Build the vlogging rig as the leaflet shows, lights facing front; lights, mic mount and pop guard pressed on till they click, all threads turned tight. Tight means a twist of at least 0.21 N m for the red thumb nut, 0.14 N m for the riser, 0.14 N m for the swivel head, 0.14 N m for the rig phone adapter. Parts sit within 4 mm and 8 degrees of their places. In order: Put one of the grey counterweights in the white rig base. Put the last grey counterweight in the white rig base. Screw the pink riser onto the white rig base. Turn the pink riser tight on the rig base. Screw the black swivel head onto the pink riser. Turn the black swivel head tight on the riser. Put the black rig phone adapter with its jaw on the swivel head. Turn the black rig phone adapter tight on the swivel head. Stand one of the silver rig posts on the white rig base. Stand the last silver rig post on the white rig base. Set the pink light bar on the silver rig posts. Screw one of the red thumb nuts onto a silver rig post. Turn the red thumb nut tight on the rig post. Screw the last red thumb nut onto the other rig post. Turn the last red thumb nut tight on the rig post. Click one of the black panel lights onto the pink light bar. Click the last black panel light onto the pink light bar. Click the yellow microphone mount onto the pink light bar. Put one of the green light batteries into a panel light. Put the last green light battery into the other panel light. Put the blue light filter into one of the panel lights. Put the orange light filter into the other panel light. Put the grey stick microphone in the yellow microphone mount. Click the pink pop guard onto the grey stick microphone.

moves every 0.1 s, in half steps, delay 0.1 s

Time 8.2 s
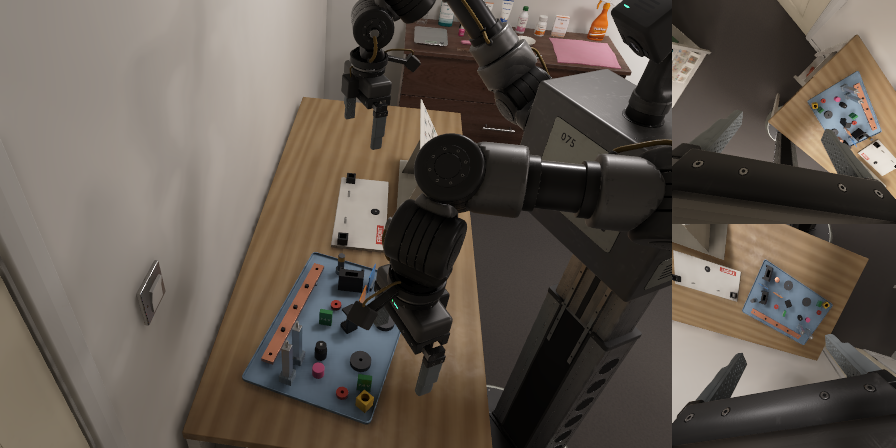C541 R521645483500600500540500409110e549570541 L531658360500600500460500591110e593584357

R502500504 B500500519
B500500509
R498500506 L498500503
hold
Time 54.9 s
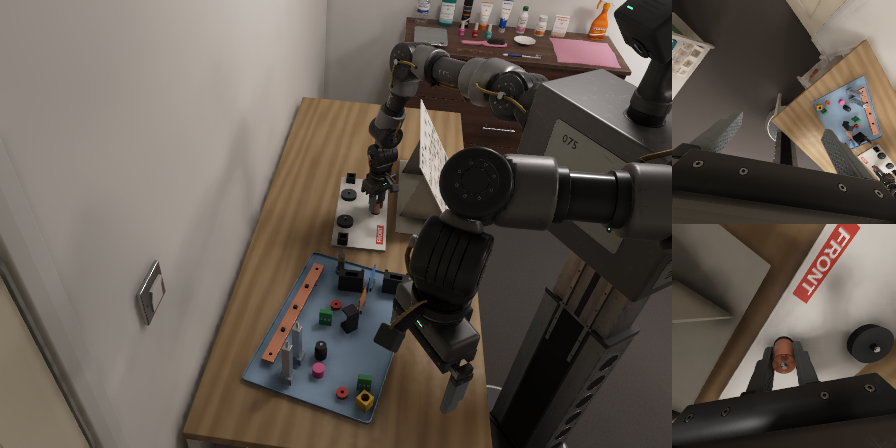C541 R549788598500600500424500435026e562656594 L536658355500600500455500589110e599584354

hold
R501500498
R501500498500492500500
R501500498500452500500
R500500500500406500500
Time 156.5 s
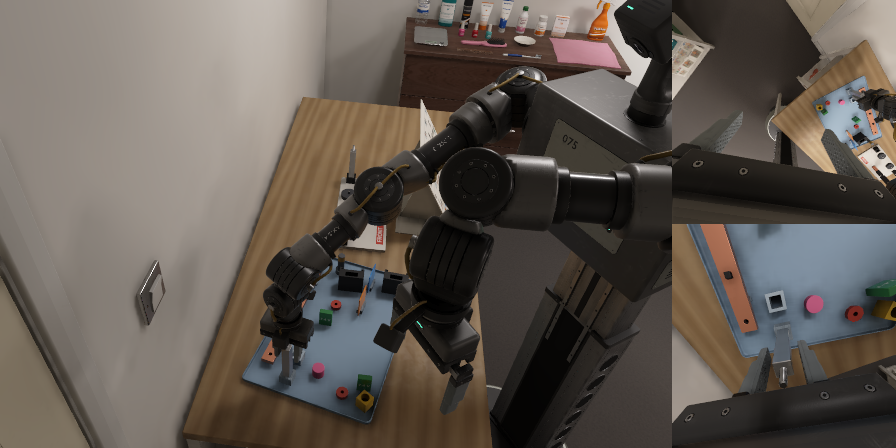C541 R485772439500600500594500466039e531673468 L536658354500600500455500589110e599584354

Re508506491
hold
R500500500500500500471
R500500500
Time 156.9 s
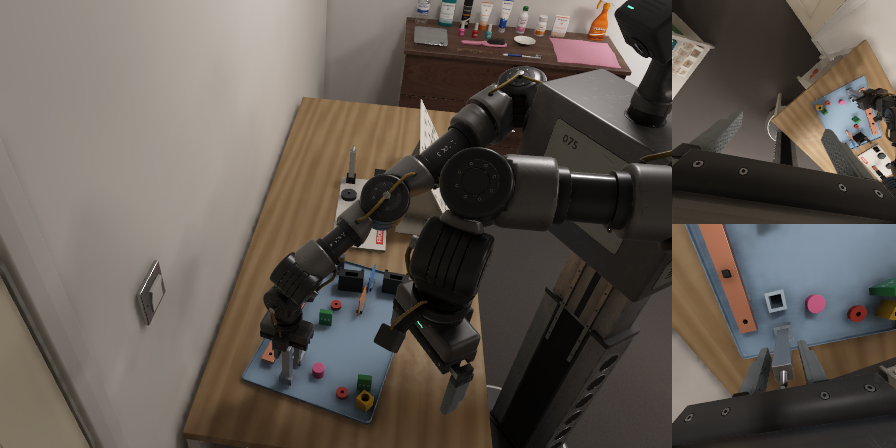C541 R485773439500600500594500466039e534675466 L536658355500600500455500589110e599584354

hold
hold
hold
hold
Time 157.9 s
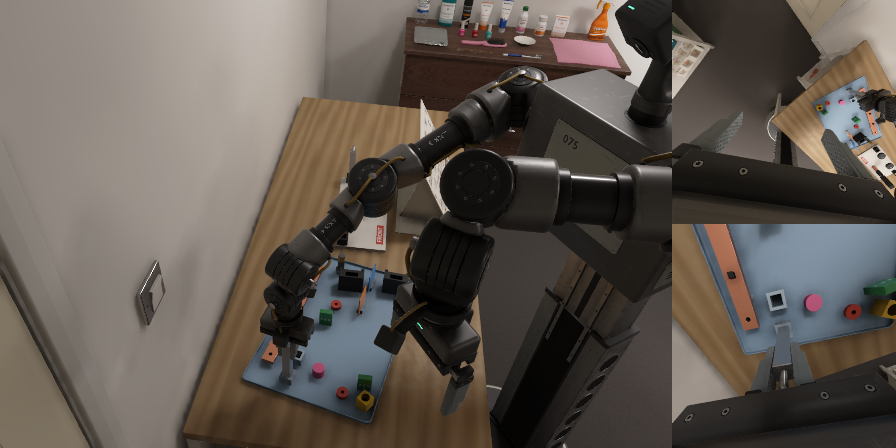C541 R485767439500600501594501466020e528670472 L536658354500600500455500589110e599584354

R505428544498496499500
R508450579498492499500
R511470615501492498500
R516480632501492498500
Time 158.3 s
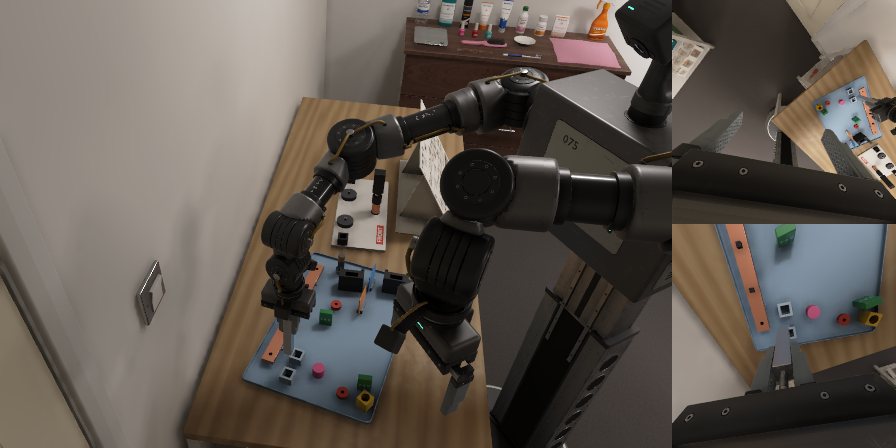C541 R486754449499600500595501469020e518660491 L536658354500600500455500589110e599584354

R522488641499492497500
R525492644
R528494640500494500500e512482642
R531496638500494500500
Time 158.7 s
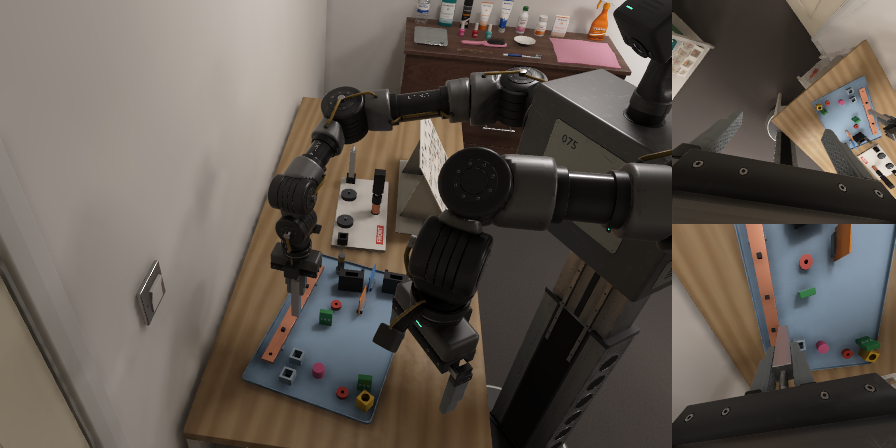C541 R489752476500600500596500473020e515657521 L536658355500600500455500589110e599584354

R535498636501494498500
R539500638501496498500
R541500635501494498500
R545502635500494500500
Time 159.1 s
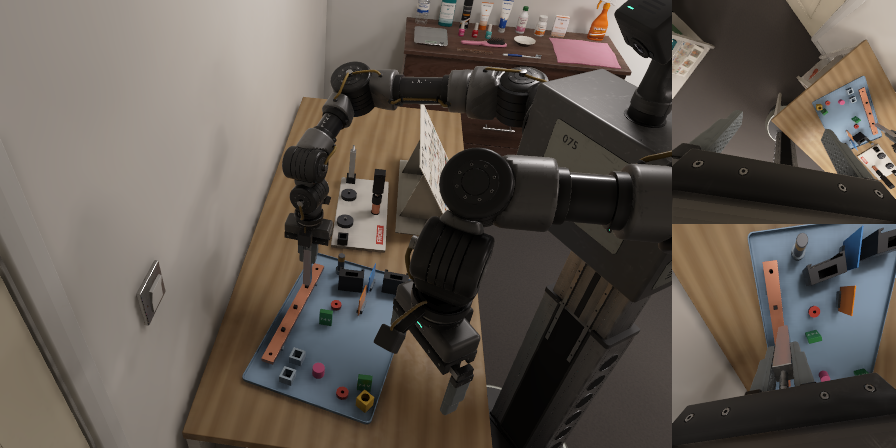C541 R496751503500600500597500477020e520654547 L536658354500600500455500589110e599584354

R549506633500494500500
R550506631500494500500
R554508629
R558510627500494500500
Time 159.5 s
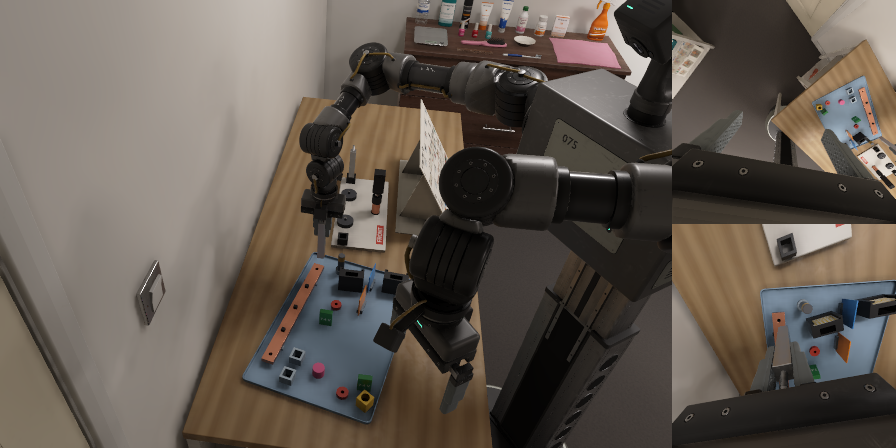C541 R505753529500600500598500481020e533652569 L536658355500600500455500589110e599584354

R561516626501494498500
R559518618500492500500
R550526595500492500500
R537530567500492500500
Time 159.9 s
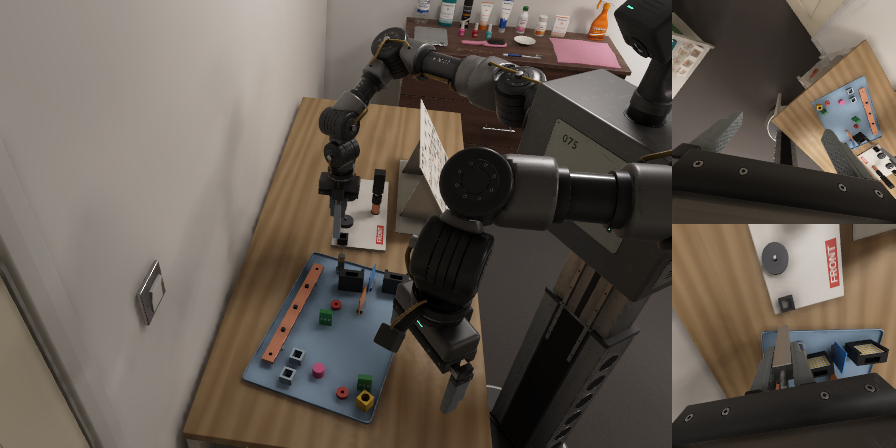C541 R517756553500600500599500486020e548648585 L536658355500600500455500589110e599584354

R522530539
R512526522
R506518509
R502510504
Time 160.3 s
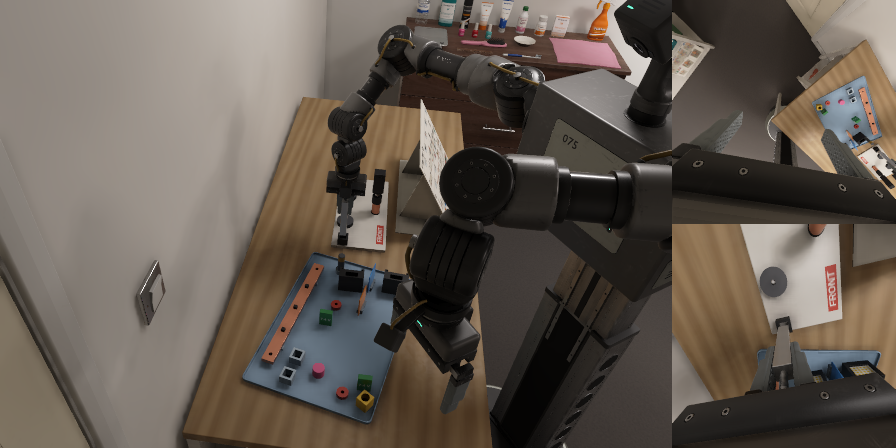C541 R521762560500600500599500489020e552647589 L536658355500600500455500589110e599584354

R502504501
hold
hold
hold
hold
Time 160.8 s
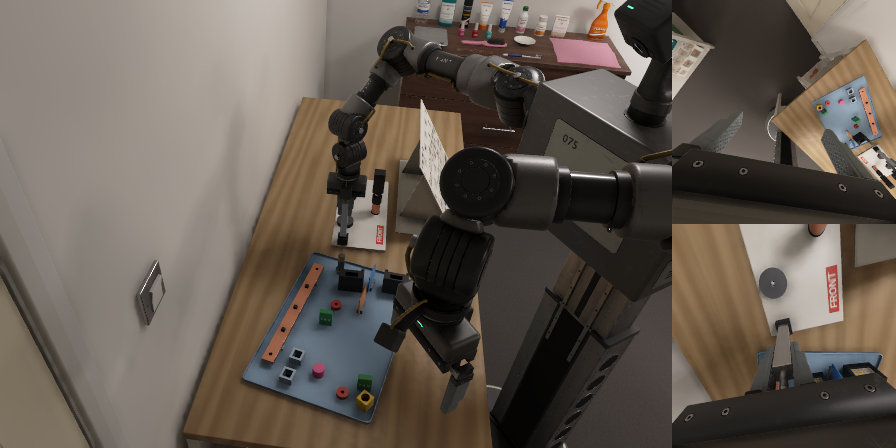C541 R521763560500600500599500489020e552648589 L536658355500600500455500589110e599584354

R500502500500498500500
R502504501
R502508501
R502510501
R500512500
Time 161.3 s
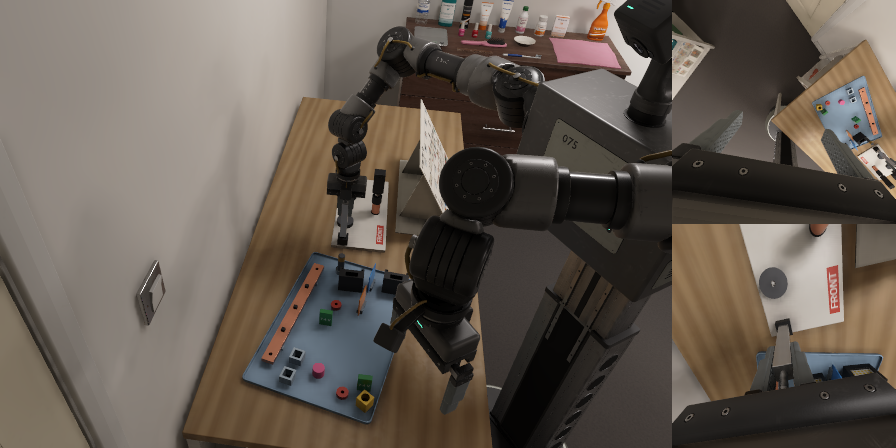C541 R521764561500600500599500489020e552648589 L536658355500600500455500589110e599584354

R500512500
R500510500
R500510500
R503510499
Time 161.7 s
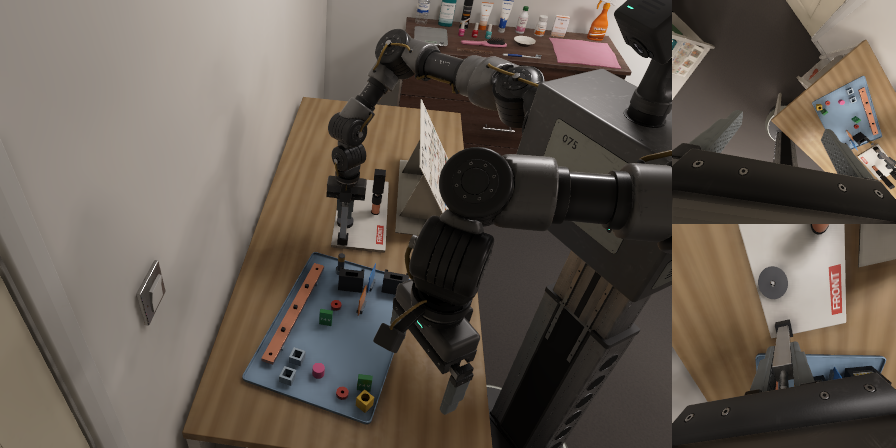C541 R521766561500600500599500489020e551649588 L536658355500600500455500589110e599584354

R501512498
R500512500
R500510500
R500510500
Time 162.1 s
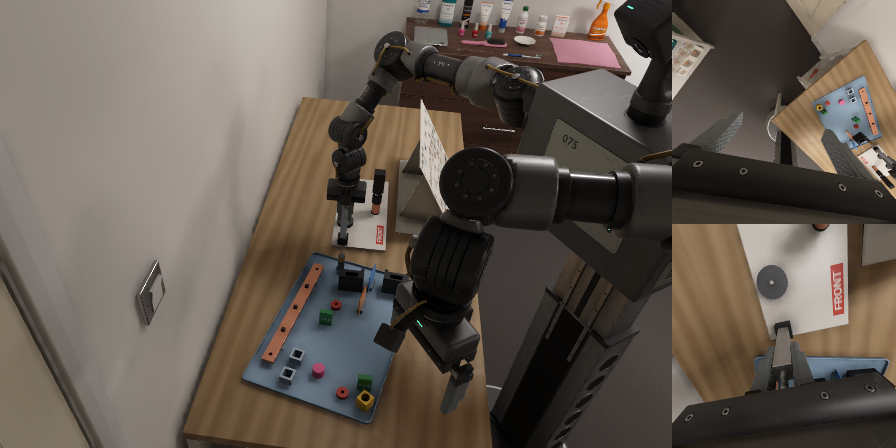C541 R521768561500600500599500489020e550651587 L536658355500600500455500589110e599584354

R501510498500500500513
hold
R500502500
hold
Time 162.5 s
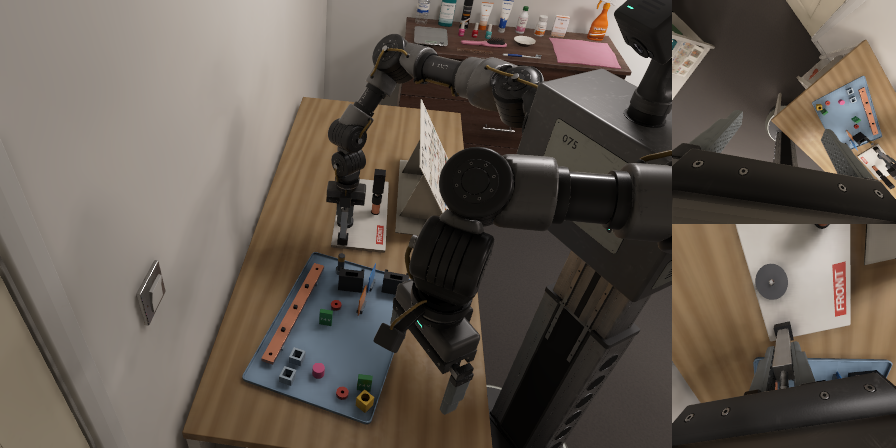C541 R521770561500600500599500490028e549652586 L536658355500600500455500589110e599584354

hold
hold
R500476500
R500446500
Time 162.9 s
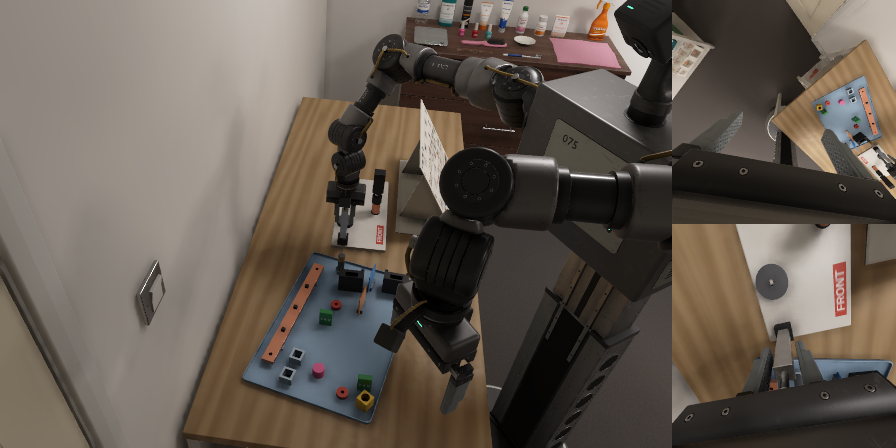C541 R521770561500600500599500490033e549652586 L536658355500600500455500589110e599584354

R501410498
R498394492500502500500
R479422455500508500500
R459466413500512500508
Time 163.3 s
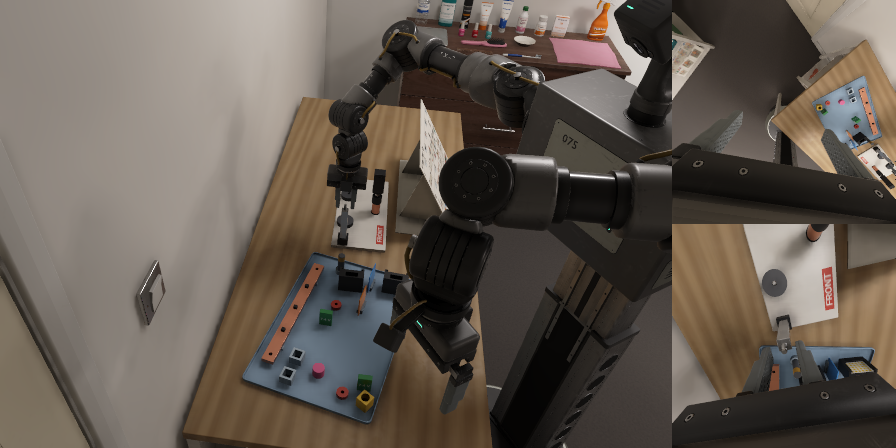C541 R521753560500600500599500488033e555645591 L536658355500600500455500589110e599584354

R444506384501512498500e417530433
R438526380501512498514e407536415
R439536381500510500500e410538405
R445542383500508500504
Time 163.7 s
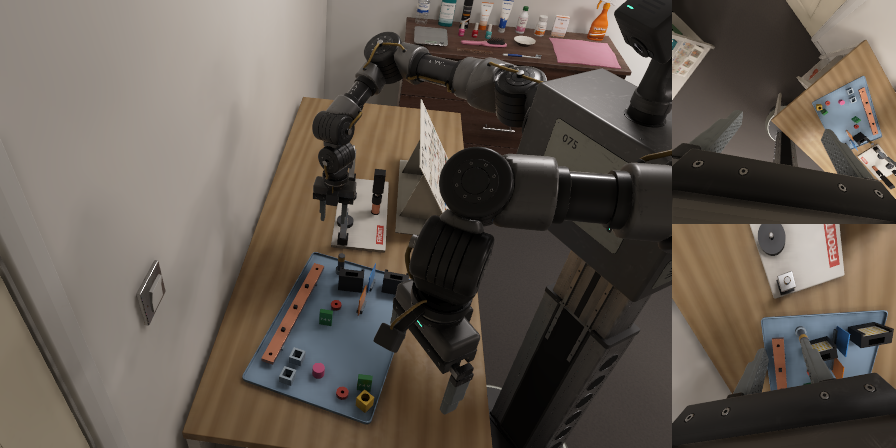C541 R510754538500600500598500480047e543649581 L536658354500600500455500589110e599584354

R449542385500508500500
R448546389500508500500
R447550388499508502500
R445554390499508502500
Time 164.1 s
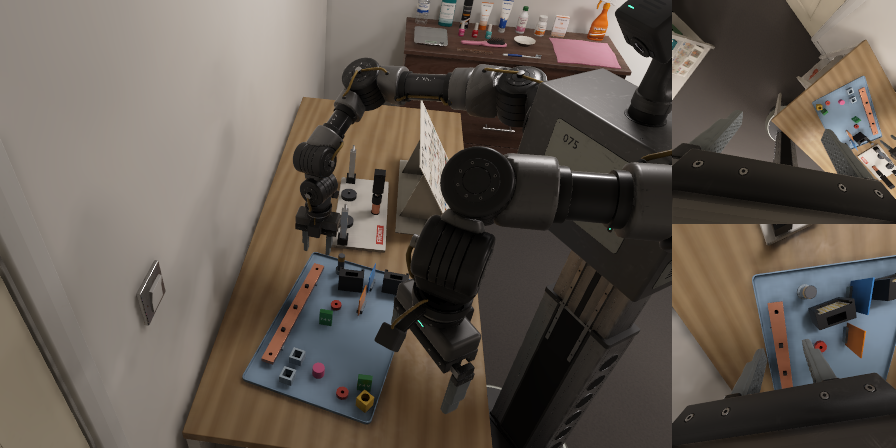C541 R500763516500600500597500475051e528658561 L536658355500600500455500589110e599584354

R449558392500510500500
R451560400502510501500
R465558426501510503500
R477552451499508502500
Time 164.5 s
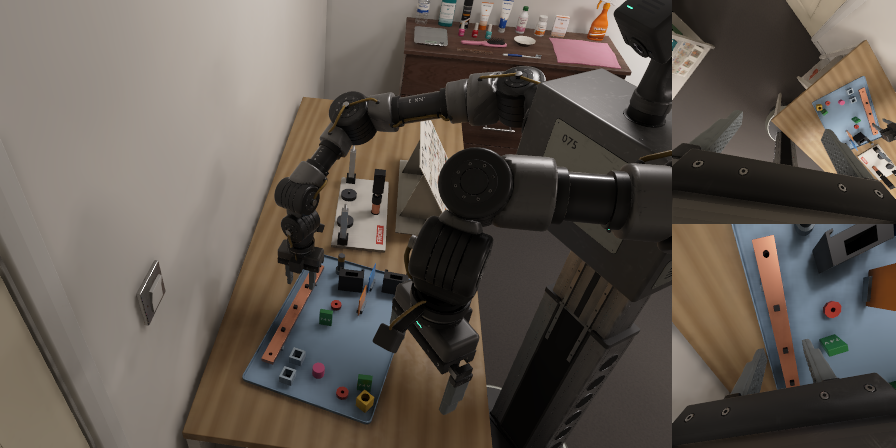C541 R490775496501600500595499469051e521668537 L536658354500600500455500589110e599584354

R489542476499506502500
R493532486
R496520495
R498512499
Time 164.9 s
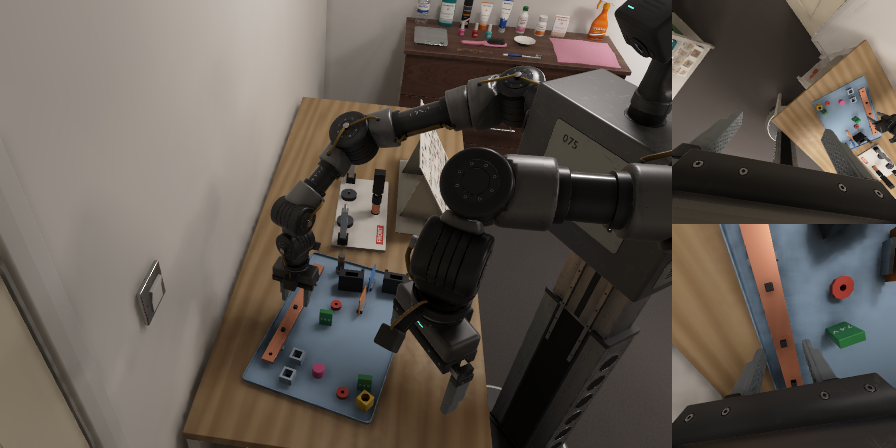C541 R488783490500600500594500465051e521675526 L536658355500600500455500589110e599584354

hold
hold
hold
hold
R499520497
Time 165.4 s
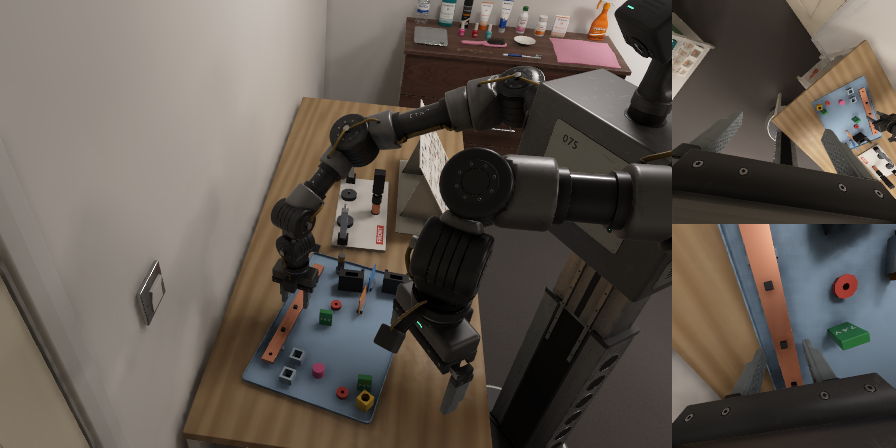C541 R487784490500600500594500465051e522676525 L536658354500600500455500589110e599584354

R501538496
R501544496
R500532500
R500516500
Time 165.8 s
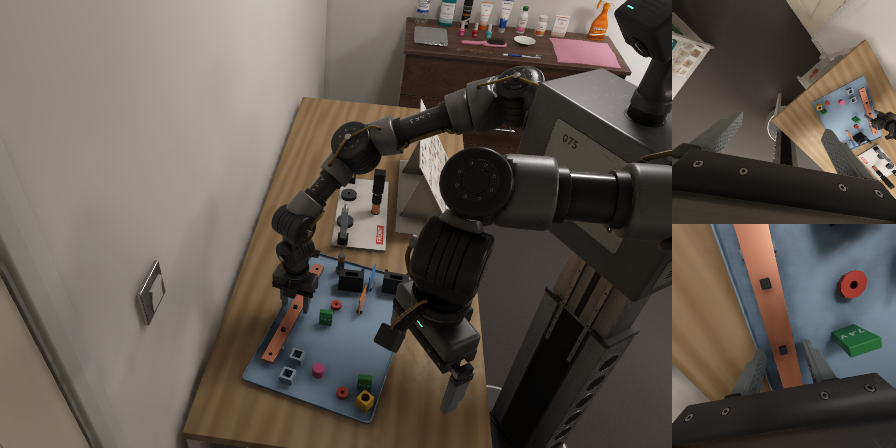C541 R487789490500600500594500465051e523680521 L536658355500600500455500589110e599584354

R502506501
hold
R500500500500500500470
hold
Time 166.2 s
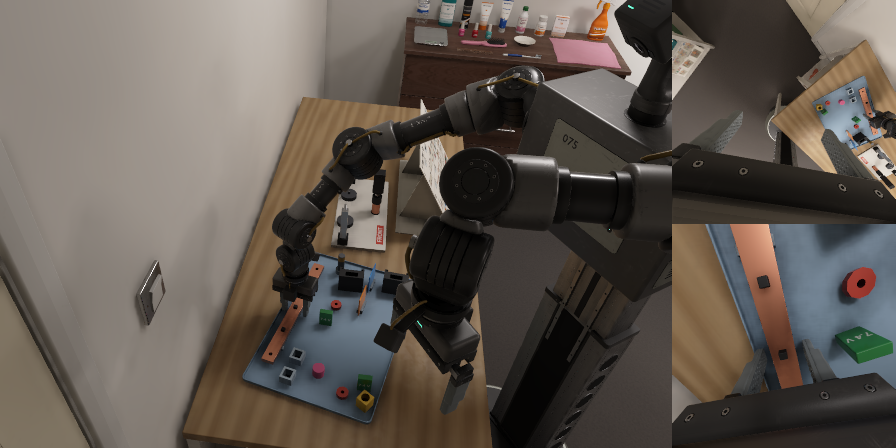C541 R487791490500600500594500465051e524681519 L536658355500600500455500589110e599584354

hold
hold
hold
hold
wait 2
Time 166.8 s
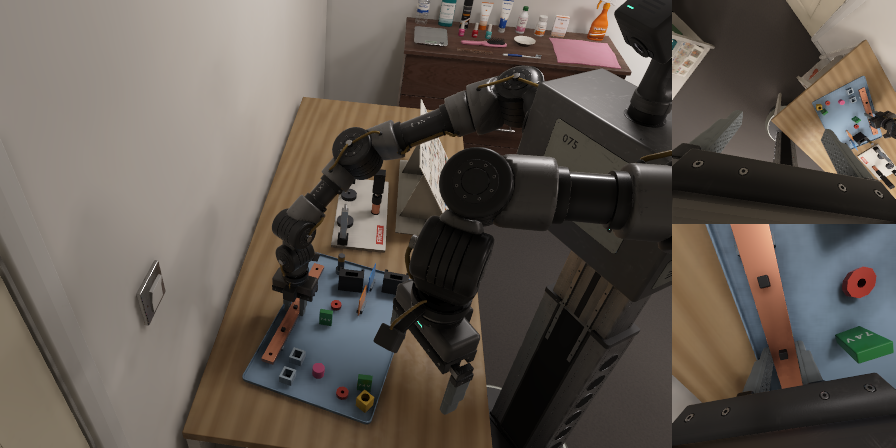C541 R487791490500600500594500465032e524681519 L536658355500600500455500589110e599584354

R502474501e489478517
R502448508e483458537
R504424538500496500500
R510420576501492498500
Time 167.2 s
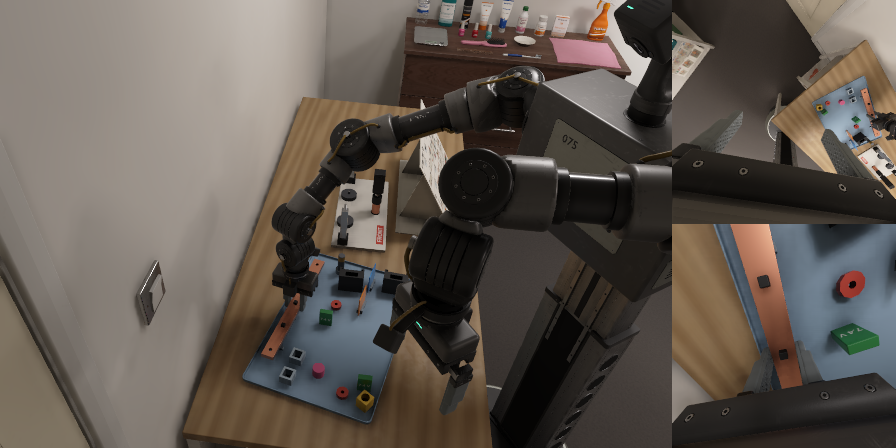C541 R487785491500600500594500466031e522678522 L536658354500600500455500589110e599584354

R515424605500492500500
R517432619500492500500
R521442624500492500500
R524446624499494497500
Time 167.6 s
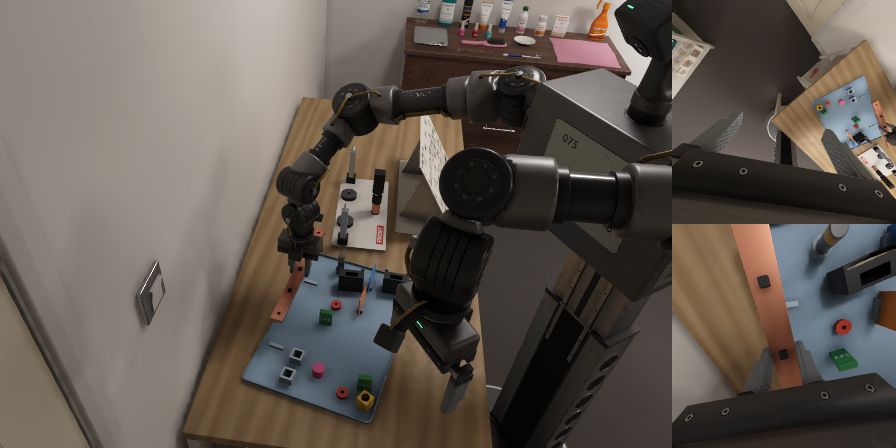C541 R490771511499600500596501471031e523666544 L536658355500600500455500589110e599584354

R530450622499494497500
R533452625500494500500
R536456624500494500500
R540458625500496500500
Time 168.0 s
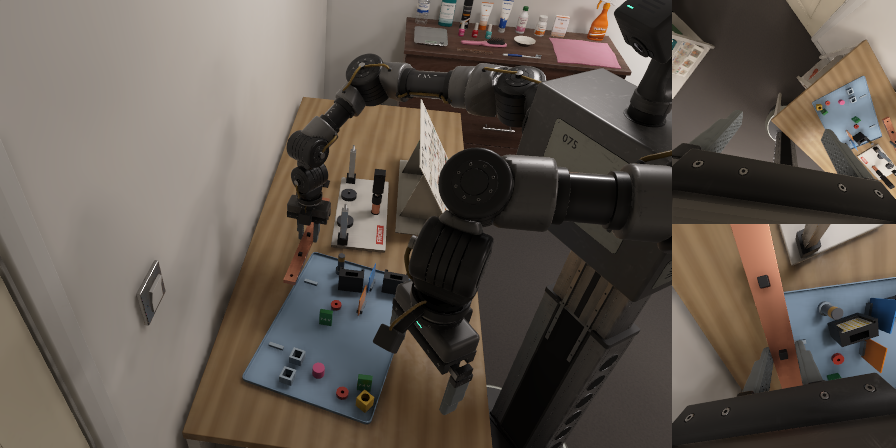C541 R496762535500600500597500475031e531657565 L536658354500600500455500589110e599584354

R543460624500496500500
R547462622500494500500
R550462621
R553464619501494498500
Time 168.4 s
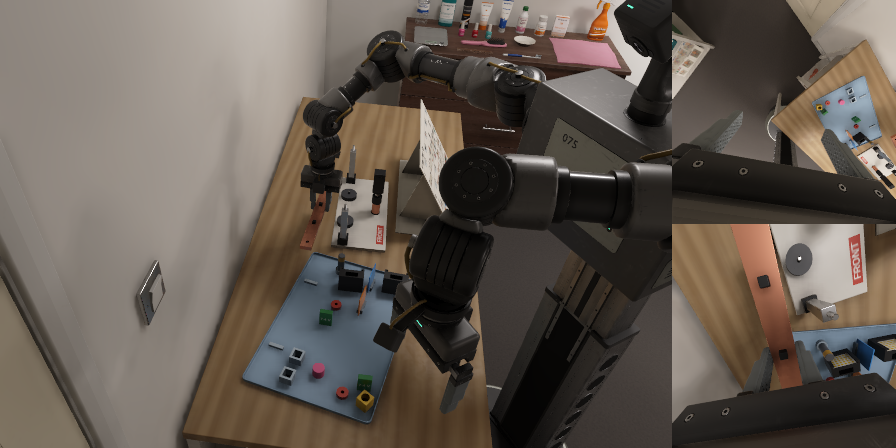C541 R504754559500600499598500479031e545649583 L536658355500600500455500589110e599584354

R558468619501494498500
R562472617500494500500
R566476615502494501500
R564482609502492501500e571472537
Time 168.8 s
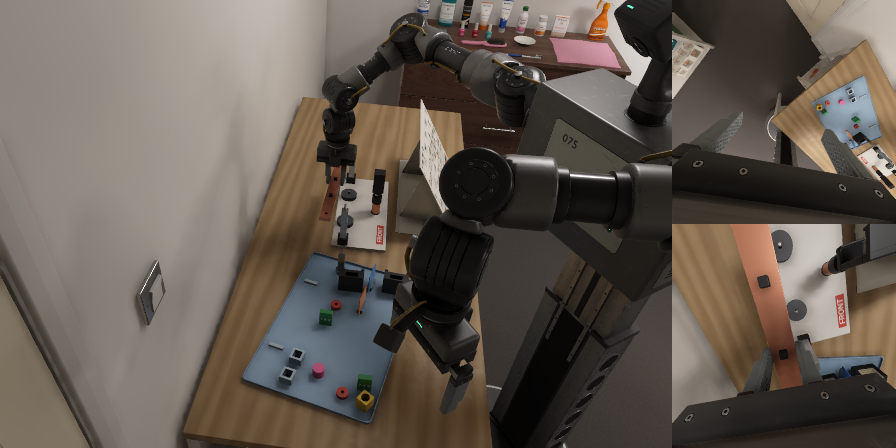C541 R515748582500600499599500483031e560641594 L536658355500600500455500589110e599584354

R553496587500492500500e550484526
R539510561500492500500e530496513
R523518534
R513518520
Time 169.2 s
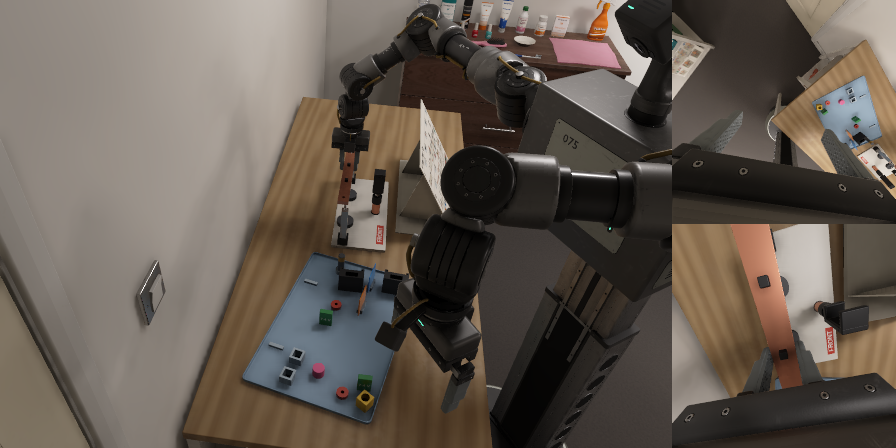C541 R525749598500600500599500489031e570637600 L536658355500600500455500589110e599584354

R506514509
R503508502
hold
hold
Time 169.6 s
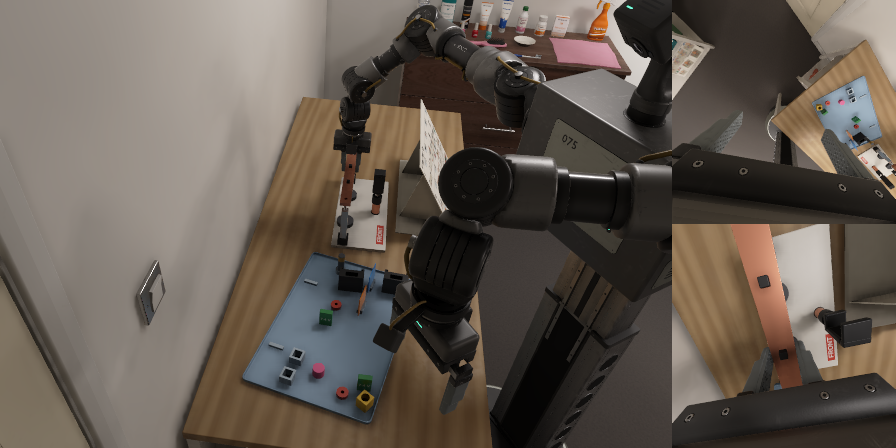C541 R526751600500600500599500489031e570638600 L536658355500600500455500589110e599584354

hold
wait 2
R499502497500498500500
R499504494
hold
